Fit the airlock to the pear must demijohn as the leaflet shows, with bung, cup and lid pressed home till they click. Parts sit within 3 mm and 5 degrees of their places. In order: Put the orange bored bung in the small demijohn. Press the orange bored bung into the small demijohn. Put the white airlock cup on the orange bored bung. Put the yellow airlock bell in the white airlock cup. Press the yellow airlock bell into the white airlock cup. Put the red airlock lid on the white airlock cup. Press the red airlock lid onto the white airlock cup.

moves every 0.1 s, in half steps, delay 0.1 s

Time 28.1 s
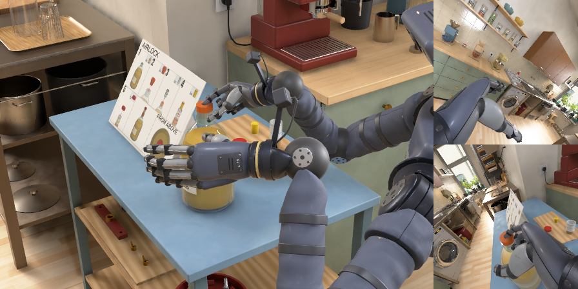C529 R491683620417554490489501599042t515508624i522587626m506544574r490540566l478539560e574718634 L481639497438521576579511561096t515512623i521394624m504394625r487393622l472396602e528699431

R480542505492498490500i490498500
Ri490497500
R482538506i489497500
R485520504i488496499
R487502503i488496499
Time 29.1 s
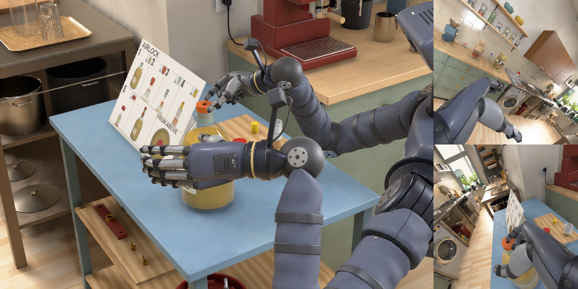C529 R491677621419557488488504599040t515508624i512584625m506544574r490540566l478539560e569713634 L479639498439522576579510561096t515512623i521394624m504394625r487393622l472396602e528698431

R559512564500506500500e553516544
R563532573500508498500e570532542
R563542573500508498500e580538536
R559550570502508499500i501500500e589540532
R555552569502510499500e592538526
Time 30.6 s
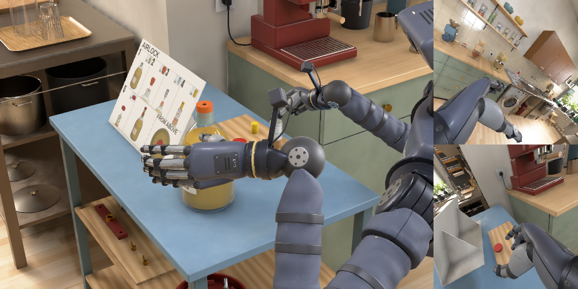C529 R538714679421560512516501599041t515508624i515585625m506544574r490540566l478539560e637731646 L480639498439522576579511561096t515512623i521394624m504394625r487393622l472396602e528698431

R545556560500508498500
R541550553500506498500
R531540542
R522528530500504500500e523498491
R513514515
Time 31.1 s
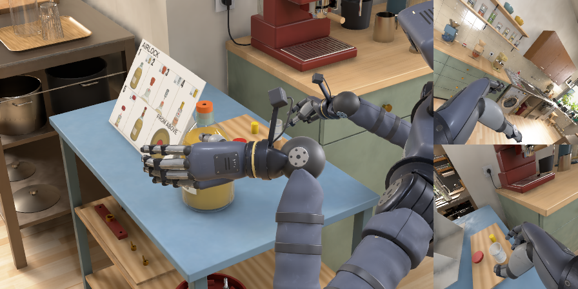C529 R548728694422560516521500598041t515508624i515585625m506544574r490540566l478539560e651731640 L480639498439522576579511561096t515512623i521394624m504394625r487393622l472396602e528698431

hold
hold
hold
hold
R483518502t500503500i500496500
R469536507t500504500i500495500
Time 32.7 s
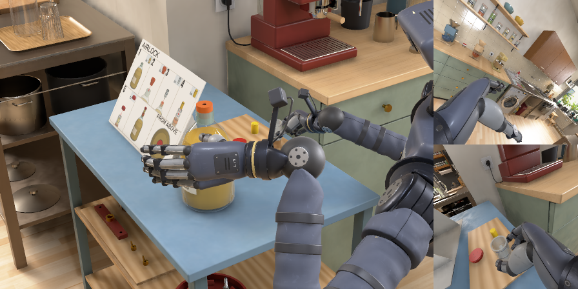C529 R539740697422560517522500598023t515519624i515571626m506544574r490540566l478539560e644735638 L480639498439522576579511561096t515512623i521394624m504394625r487393622l472396602e528698431

Rt500501500i500499500
Rt501515497i502485496m500500499r500500499l501500499
R500494500t503530491i505470489m500500497r500500497l501500497
R500484500t504541483i507460480
R500472500i505461481m500500497r500500497
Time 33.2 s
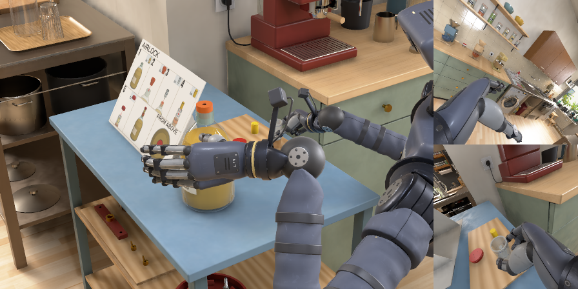C529 R539739697422560517522500598019t515522624i519568626m506544572r490540564l479539558e644735638 L479639498439522576579511561096t515512623i521394624m504394625r487393622l472396602e528698431

R500464500t506540484i503461480m500500497r500500497l501500497
R499458498m500500497
R494448492m500500497r500500497e490486522
R490438483500496500500i507461481m500500497r500500497l500500498e485482527
R479428468500494500500e473484528
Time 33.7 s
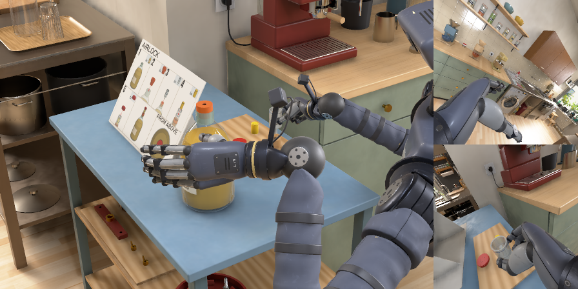C529 R538727696422560517522500598018t515523624i515568625m506544568r490540560l479539554e642732642 L480639498439522576579511561096t515512623i521394624m504394625r487393622l472396602e528698431

R470424456500494500500m500500497r500501497l500501498e458484529
R463424450500492500500
R462424445500490500500
R462426445500490500500m500501498r500501499l500501499
R460428443500488500500
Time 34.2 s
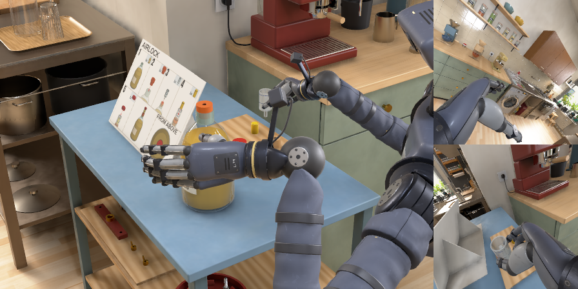C529 R530706683421560512515500599018t515523624i516568625m506544564r490541557l479540552e630728650 L479639498438522576579511561096t515512623i521394624m504394625r487393622l472396602e528698431

R456430442500488500500e425474521
R456432442500488500500t506540483r499501499l500501499e422470516
R455436440500488500500e418470509
R453438437500488500500
R453440439500488500500
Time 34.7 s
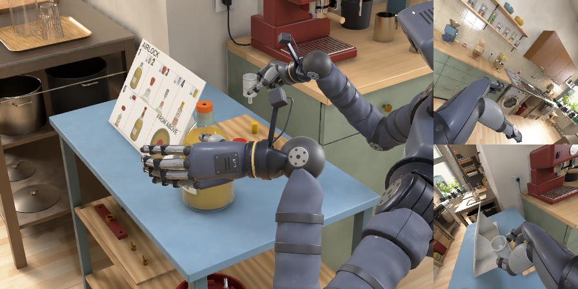C529 R518687666420560503504500600019t516523624i516568625m506545563r490542556l478542551e608721654 L480639498438522576579511561096t515512623i521394624m504394625r487393622l472396602e528698431

R451440439500488500500
R448444434500488500500
R446450433500488502500
R443456431500490502500e426462474
R440464432500492500500e431462471
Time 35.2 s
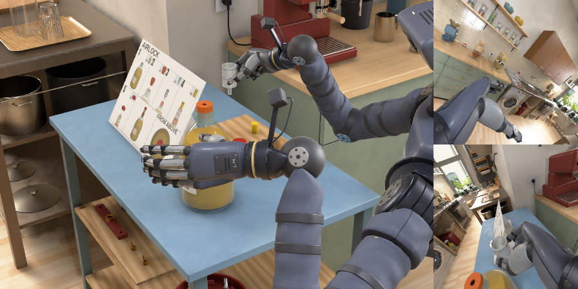C529 R503672647420560494493500600018t516523624i516568625m506545563r490542556l478542551e584711650 L479639498438522576579511561096t515512623i521394624m504394625r487393622l472396602e528698431

R443476437500492500500e442470467
R450488445e454480468
R461496458500496502500
R470502470
R485504486500498500500
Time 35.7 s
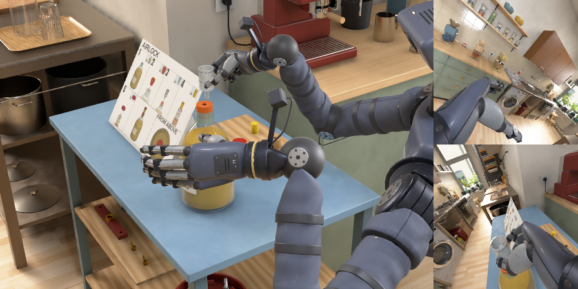C529 R489668632421560490488500599018t516523624i516568625m506545563r490542556l478542551e569704642 L479639498439522576579510561096t515512623i521394624m504394625r487393622l472396602e528698431

hold
hold
hold
R502504500
R502510500
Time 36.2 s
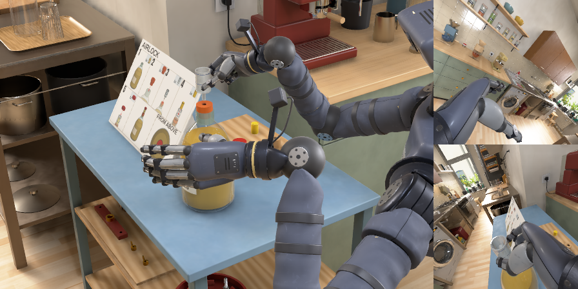C529 R488668631421560490487500599018t516523624i516568625m506545563r490542556l478542551e568704640 L480639498439522576579511561096t515512623i521394624m504394625r487393622l472396602e528698431

R502514500
R500514500
R500514500
R500512500
R500506500
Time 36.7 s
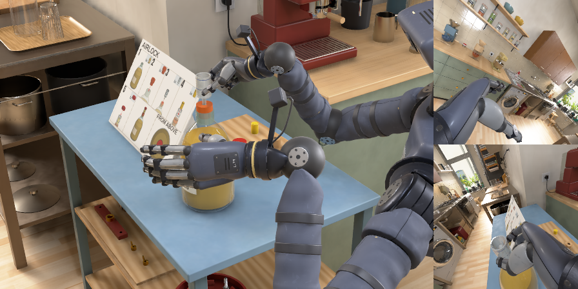C529 R488672631421560490487500599018t516523624i516568625m506545563r490542556l478542551e570707640 L479639498439522576579511561096t515512623i521394624m504394625r487393622l472396602e528698431

hold
hold
R500508500
R500516500
R502520500
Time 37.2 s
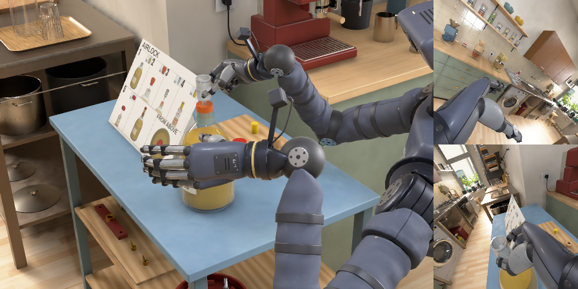C529 R488673631421560490487500599018t516523624i516568625m506545563r490542556l478542551e571708640 L479639498439522576579511561096t515512623i521394624m504394625r487393622l472396602e528698431

R500518500
R498520501
R495526503
R493530502e513512505
R489536503t501539484r500501499
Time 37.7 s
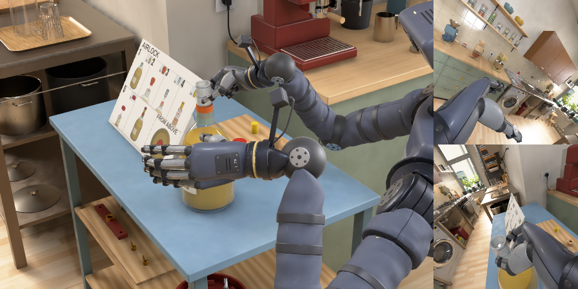C529 R488678631420559490487499599018t519523624i516568625m506545563r490542556l478542551e573712640 L480639497438522576579511561096t515512623i521394624m504394625r487393622l472396602e528698431

R487538503
R485538503
hold
R485536504
hold
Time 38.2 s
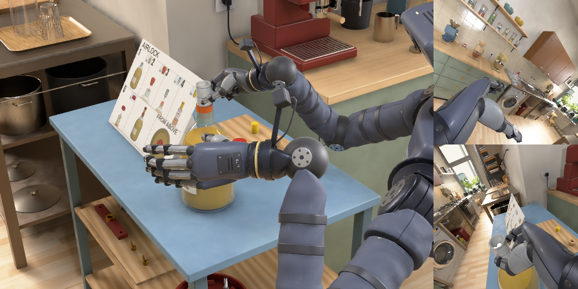C529 R488679631419558490487499599019t521522624i517567625m506545563r490543556l478542550e575713641 L481639497438522576579511561096t515512623i521394624m504394625r487393622l472396602e528699431

hold
R489522502
R493510502
R498500501
R502492500t501540483
R502492500
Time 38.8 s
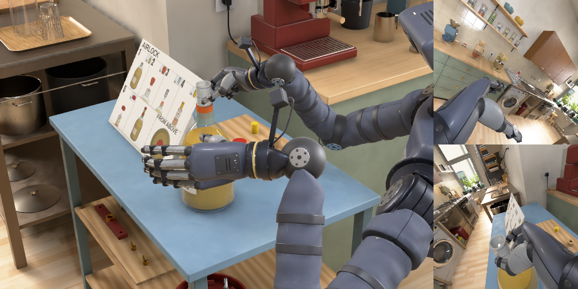C529 R488678631420560490487499599019t519522624i516567625m506545563r490543556l478542550e574712641 L480639497439522576579511561096t515512623i521394624m504394625r487393622l472396602e528698431

hold
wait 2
R502498500t502522494i503479493
Rt501500500i500499500
R502500500t500499500i500502500
R502502500500500500500t500498500i500503500
